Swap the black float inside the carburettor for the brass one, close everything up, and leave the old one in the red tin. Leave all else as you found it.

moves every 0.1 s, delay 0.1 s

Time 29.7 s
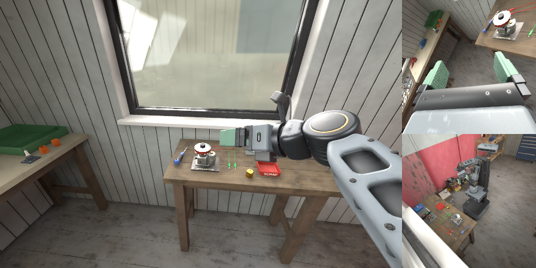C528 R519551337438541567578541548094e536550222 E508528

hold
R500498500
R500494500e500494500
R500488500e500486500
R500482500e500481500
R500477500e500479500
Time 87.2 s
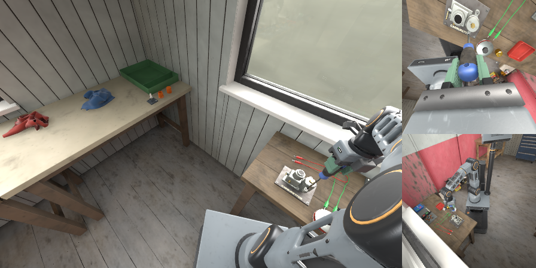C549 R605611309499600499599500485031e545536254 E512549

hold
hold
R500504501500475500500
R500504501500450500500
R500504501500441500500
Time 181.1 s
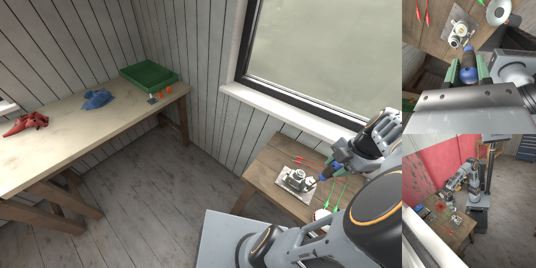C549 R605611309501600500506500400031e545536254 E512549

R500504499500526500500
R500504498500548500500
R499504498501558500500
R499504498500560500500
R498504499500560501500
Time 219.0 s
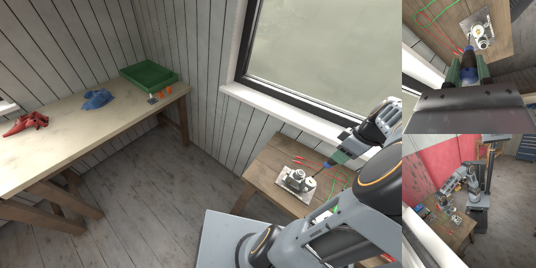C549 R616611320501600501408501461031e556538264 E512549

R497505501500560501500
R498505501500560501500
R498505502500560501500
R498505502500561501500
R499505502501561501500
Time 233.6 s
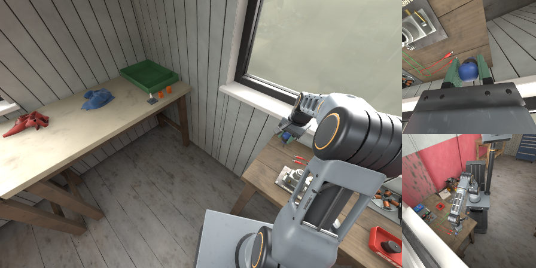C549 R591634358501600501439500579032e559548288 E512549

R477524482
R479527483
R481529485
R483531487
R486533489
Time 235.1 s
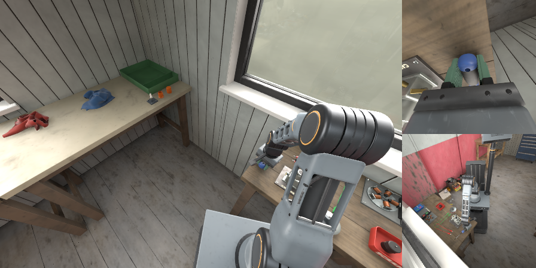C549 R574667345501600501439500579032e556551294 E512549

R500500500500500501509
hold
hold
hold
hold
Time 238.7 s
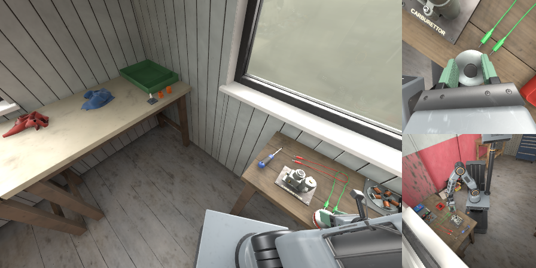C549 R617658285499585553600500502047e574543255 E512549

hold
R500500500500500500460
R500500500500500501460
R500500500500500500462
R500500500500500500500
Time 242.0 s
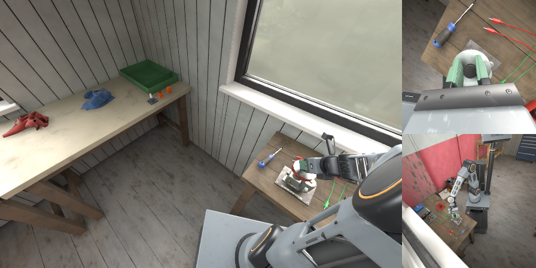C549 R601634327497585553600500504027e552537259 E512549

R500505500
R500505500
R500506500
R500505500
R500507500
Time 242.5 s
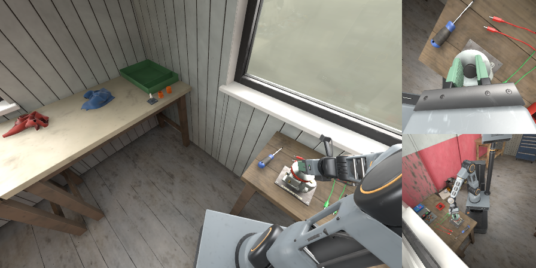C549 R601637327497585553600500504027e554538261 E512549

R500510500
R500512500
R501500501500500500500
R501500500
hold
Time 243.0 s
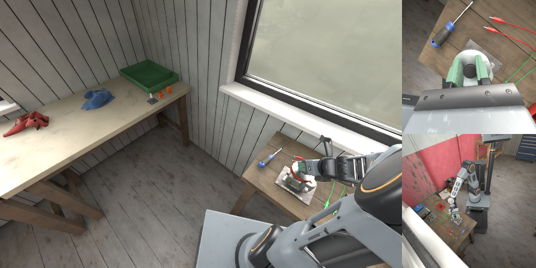C549 R601637327498585553600500504027e554538260 E512549

hold
hold
hold
R500499500499500500500
R500498500
hold
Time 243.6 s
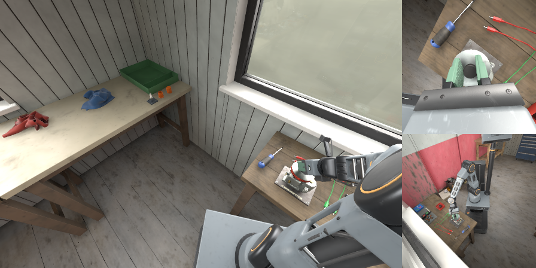C549 R601637327498585553600500504027e553538261 E512549

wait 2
R500499500500500500530
R500498500500500500539
R500494500
R500487499500500500540
R501474496500500500540
R500468491500500500540
R501465486500500500540
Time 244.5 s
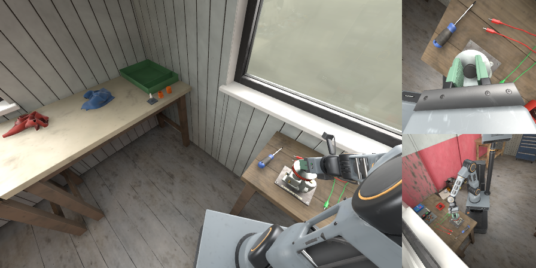C549 R601631326498585553600500504029e550537258 E512549

R501462481500500501540
R501468481500500501540
R501479486499500500539
R500490493
R500497498
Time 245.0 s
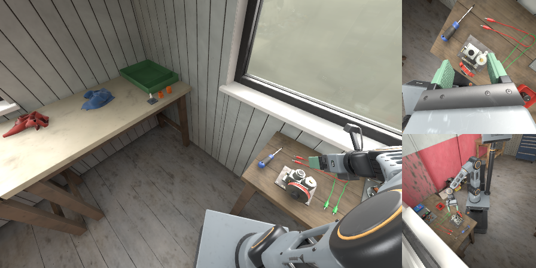C549 R602614317498585553600500504074e538537249 E512549

hold
hold
hold
hold
hold
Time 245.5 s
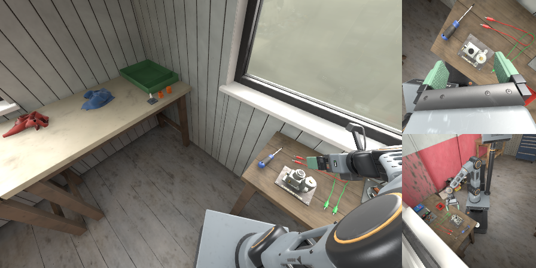C549 R602613317498585552600500504094e538537248 E512549

hold
hold
hold
hold
hold
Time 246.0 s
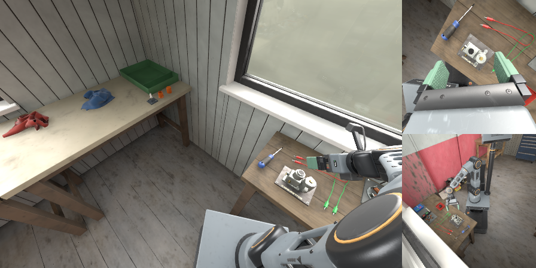C549 R602613317497585552600500504094e538537248 E512549

hold
hold
hold
hold
hold
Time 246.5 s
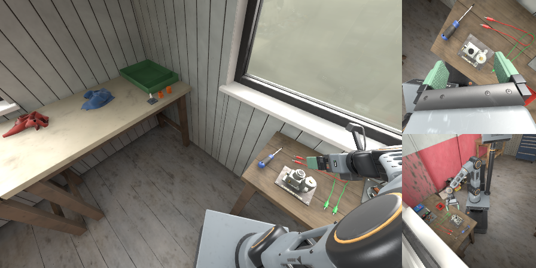C549 R602613317497585552600500504094e538537248 E512549

hold
hold
hold
hold
hold
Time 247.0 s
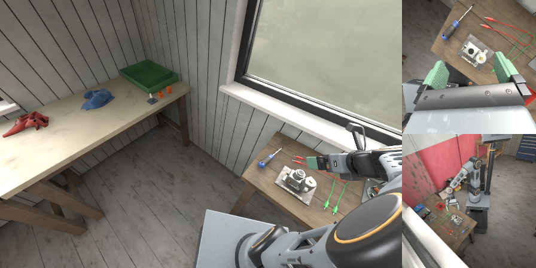C549 R602613317497585552600500504094e538537248 E512549

hold
hold
hold
hold
hold
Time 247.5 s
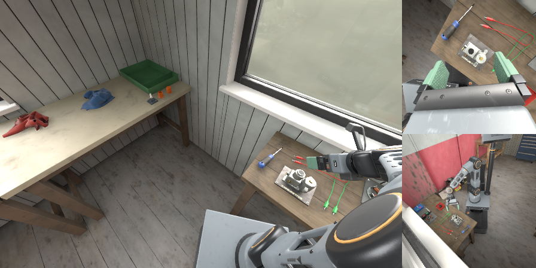C549 R602613317497585552600500504094e538537248 E512549

hold
hold
hold
hold
E503501
E517503
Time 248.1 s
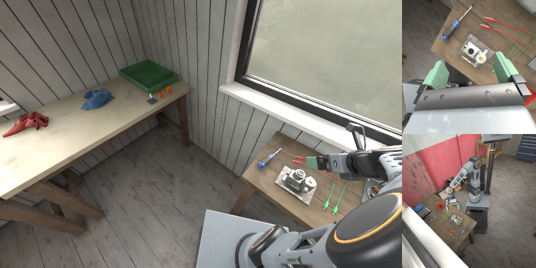C549 R602613317497585552600500504094e538537248 E512549

E542508
E572514
E602520
E628525
E647528
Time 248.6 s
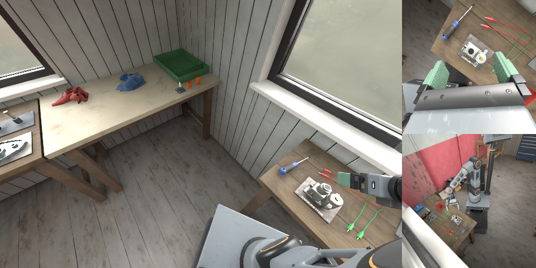C552 R620612287511585551598500478094e541536237 E527552

E658530
E662531
E657530
E644528
E623524
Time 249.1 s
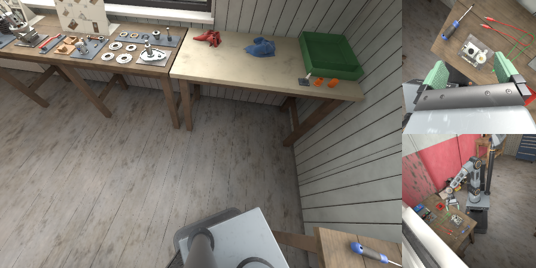C561 R621609178545585526549500413094e530533204 E575561

E596519
E564513
hold
hold
hold
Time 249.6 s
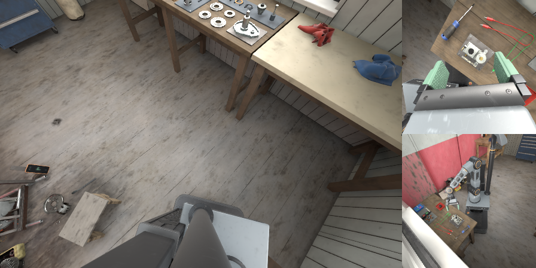C567 R578608126552585501501500400094e512531193 E604567

hold
hold
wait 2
R511496521498495500500
R522493543497489501500
R525495554497486501500
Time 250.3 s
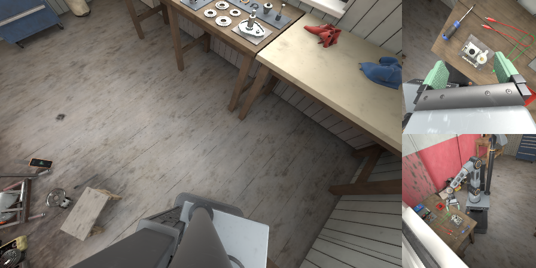C567 R578607129552585500502499400094e510531195 E605567

R524499553498486501500
R523502554498486502500
R523503555499485503500
R521504555499484503500
R520506555499484503500
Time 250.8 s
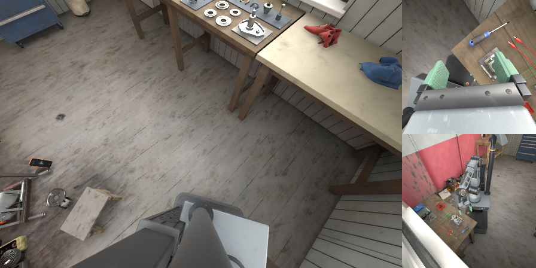C567 R592607158547588509528495404094e501532196 E605567

R519507556500484503500
R518509556500485503500
R516511556499486503500
R515513556499486504500
R514516555499487504500
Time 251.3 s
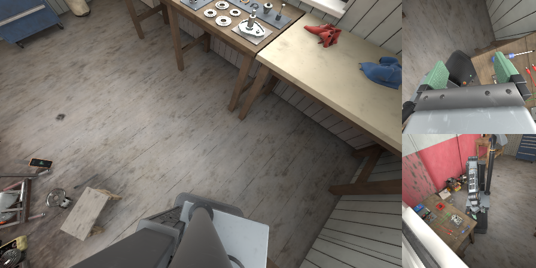C567 R602611188538591519554495416094e506531189 E605567

R512518554498488504500
R510520554498489505500
R510524552497490505500
R509528550497491504500
R507532547497493504500
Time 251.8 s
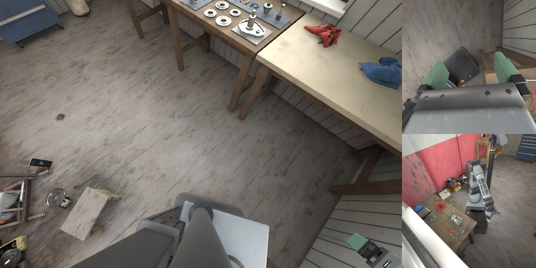C567 R608622218525595521571497430094e524532190 E605567

R505538542496495506500
R504545536495496507500
R502551526495499507500
R500552516495501506500
R500537507496501504500
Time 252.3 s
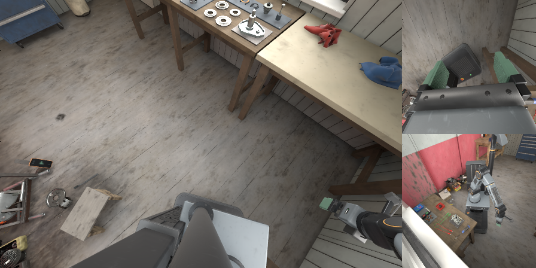C567 R611644239512598515577500437094e546540203 E605567

R500518502
R500505499
R500502499
R500501500
hold
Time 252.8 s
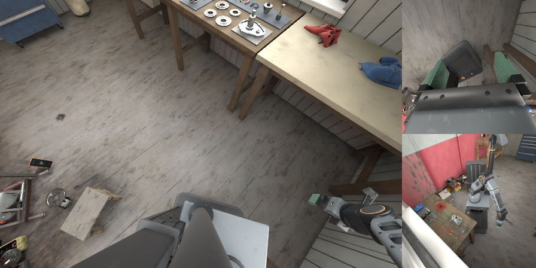C567 R611654240509599511577500436094e553544208 E605567

hold
E496499
E484499
E465497
E442496
E419494
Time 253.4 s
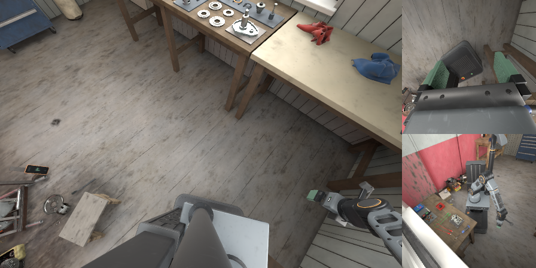C567 R610654247508599511580500441094e555545211 E601567

E397493
E377491
E359490
E344489
E333488
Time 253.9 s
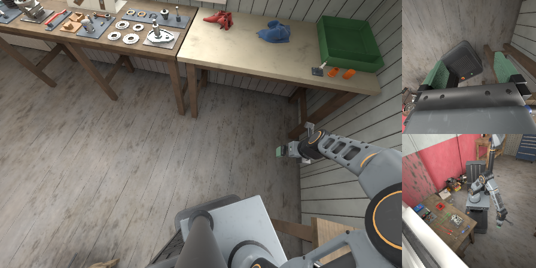C564 R586655306501599514600500493094e558545246 E569564

E324487
E319487
E318487
E319487
E325487
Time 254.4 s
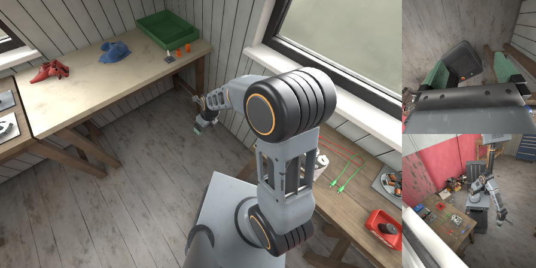C561 R489656349489599509563500578094e522546291 E514560

E334488
E347489
E362490
E380491
E400493
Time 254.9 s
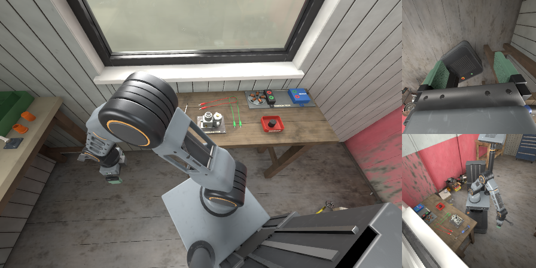C557 R402657299486599497479500598094e467547289 E463557

E422495
E446496
hold
hold
hold
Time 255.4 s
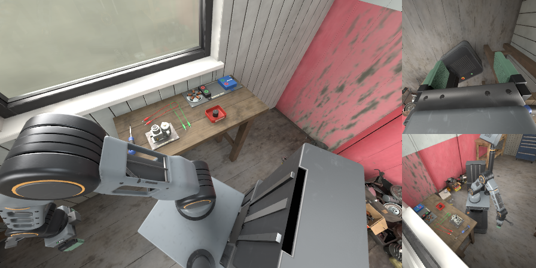C555 R383658255489599492441500581094e447548273 E439555

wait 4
R500500500500500500460
R500500500500500500460
R500500500500500500460
hold
R500500500500500500460
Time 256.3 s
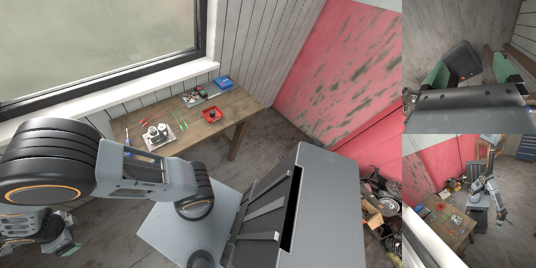C555 R382658254489599491440500580086e446548272 E438555

R500500500500500500460
R500500500500500500460
R500500500500500500460
R500500500500500500460
R500500500500500500468
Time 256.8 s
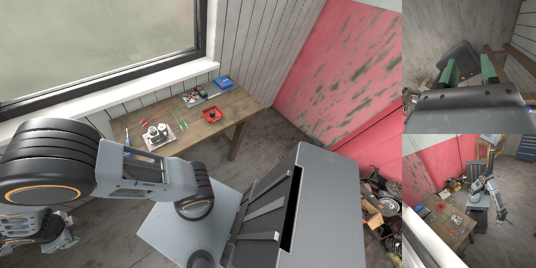C555 R382658254489599491440500580041e446548272 E438555

hold
hold
hold
hold
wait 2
R497486524498505503511
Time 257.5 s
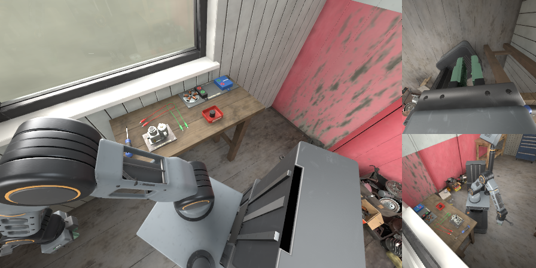C555 R382658253489599491440500580014e446548272 E438555

R495472548496510506523
R495466558496512507500
R495468555497512507534
R497468555497512507500
R500467556496513507528
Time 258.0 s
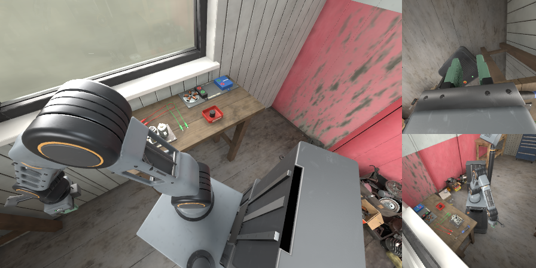C555 R380643279476596488456500590036e456541282 E438555

R503467556497514508500
R506468556499515508522
R510468556499516508500
R512469555499516508513
R516470556499516507500
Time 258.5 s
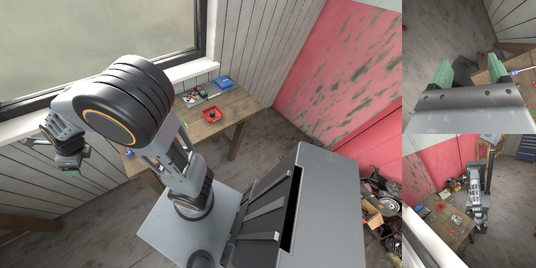C555 R383625310458591493482500598076e471537288 E438555

R520473556499516506507
R524476556500516505500
R528479556501517505507
R532482555501517505500
R536486554501517504500
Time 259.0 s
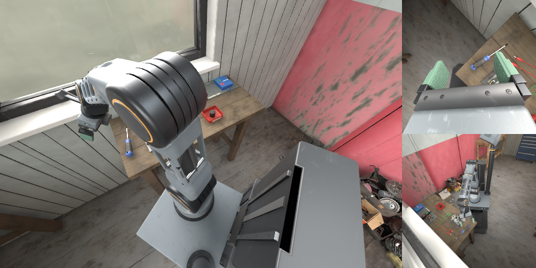C555 R396611340448585507513500599094e482535288 E438555

R540490552501518502500
R543493549501518500500
R547497546500518500500
R550499544500518500500
R554500540500518499500
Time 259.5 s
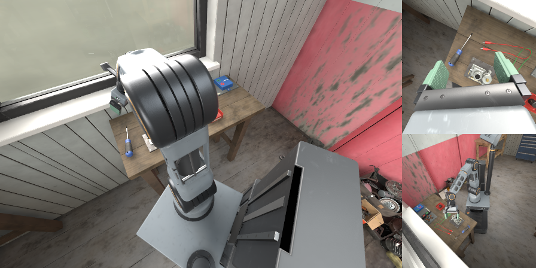C555 R420607367450583524544501590094e486535287 E438555

R556501536500518499500
R558501532501518499500
R560501529501518499500
R562501525500518499500
R564501521500518499500
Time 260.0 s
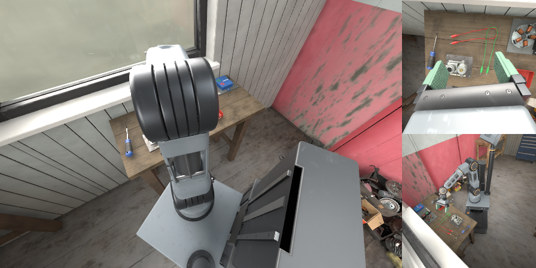C555 R452607385461583539571500570094e487535288 E438555

R565501516500518500500
R566501511500518500500
R566501507500518499500
R566501503500518499500
R567500498500518499500
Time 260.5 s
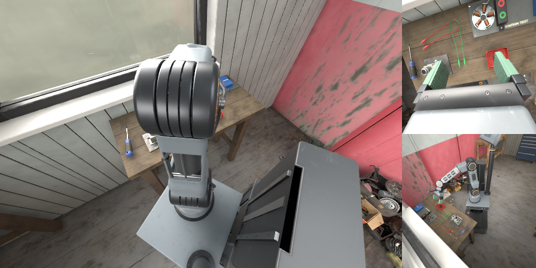C555 R488607392476583550590500543094e489535288 E438555

R566500494499518499500
R566501489499519499500
R565501485500519500500
R563501480500518500500
R562501476500518499500
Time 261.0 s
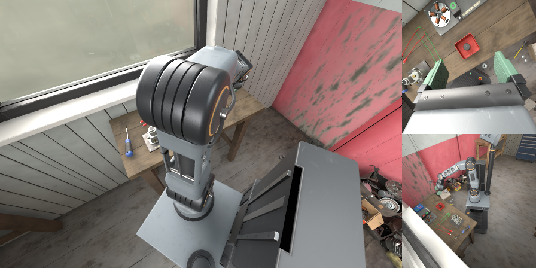C555 R524607386494583555599501510094e491535288 E438555

R561501472499518499500
R559501469499518499500
R557501467500518499500
R553500468500517500500
R533500479499510500500
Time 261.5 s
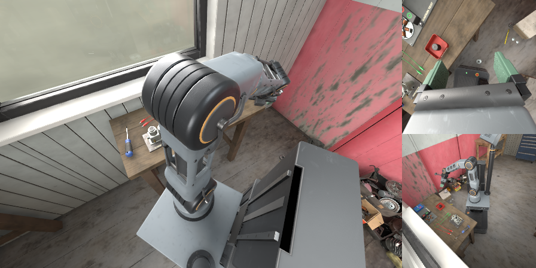C555 R556607369513583554597500477094e492535287 E438555

R511501493
hold
hold
R500500500500501500500
R500500500
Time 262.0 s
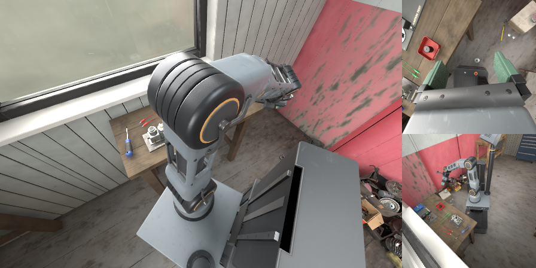C555 R562607366516584552596500472094e494535287 E438555

hold
hold
B495500494
B486500483
B477501470
R502500499 B468501459
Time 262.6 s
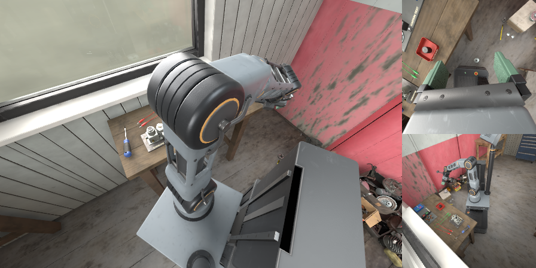C555 R562607365516584552596500471094e494535287 E438555

B460502450
B452503442
B446503434
R501500499 B443504431
B440504426
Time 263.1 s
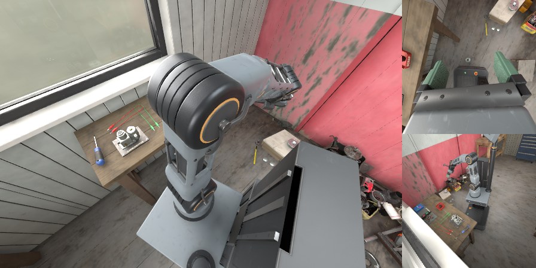C555 R562607365516584552596500471094e494535287 E438555

B438504424
B438504425
B439504425
B443504431
B448504437
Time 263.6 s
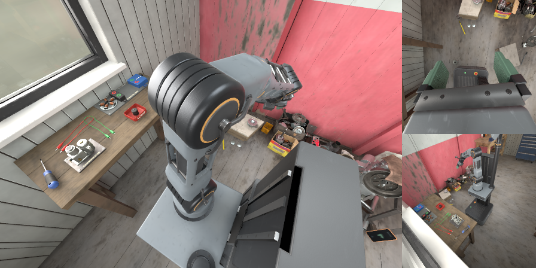C555 R562607365516584552596500471094e494535287 E438555

B454503444
B461502454
B469502464
R498500501 B478501474
B487501486
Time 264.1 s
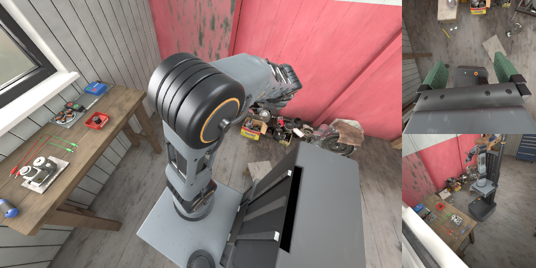C555 R562607365516584552596500471094e494535288 E438555

hold
hold
hold
hold
B500500500
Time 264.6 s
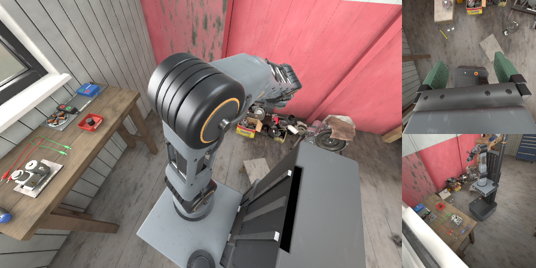C555 R562607365516584552596500471094e494535287 E438555

R500501500
R500504500e500504500
R500508500e500508500
R500510500e500511500
R500513500e500514500
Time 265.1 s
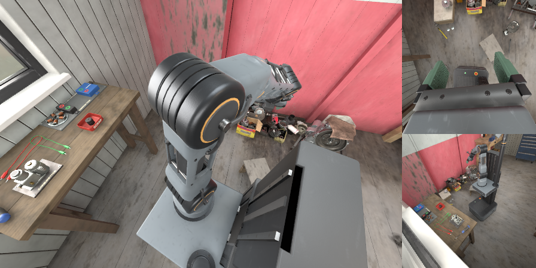C555 R562607365516584552596500471094e494535287 E438555

R500516500e500517500
R500519500e500519500
R500522500e501520500
R500525500e501520501
R500524500e501520501
